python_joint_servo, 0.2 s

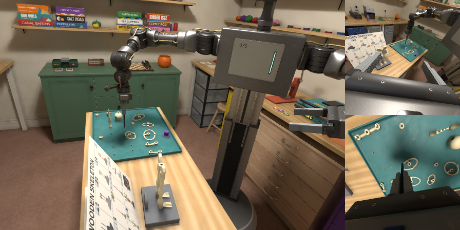R joints 82 86 -104 102 -69 -5 -26, 342 -595 192, 0 0 -100, -74 -67 0, 7. L joints 85 56 -85 97 -32 52 -116, 526 183 467, -13 -95 -28, -99 13 0, 110. Torso joints 874. Base. Camera 1179 77 726, -81 -36 -45, -44 89 8
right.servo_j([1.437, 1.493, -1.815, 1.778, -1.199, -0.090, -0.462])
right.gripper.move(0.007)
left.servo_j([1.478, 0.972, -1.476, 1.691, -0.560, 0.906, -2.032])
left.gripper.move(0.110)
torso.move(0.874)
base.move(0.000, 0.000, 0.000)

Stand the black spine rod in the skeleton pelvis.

right.servo_j([1.470, 1.395, -1.765, 1.824, -1.286, -0.087, -0.307])
right.gripper.move(0.000)
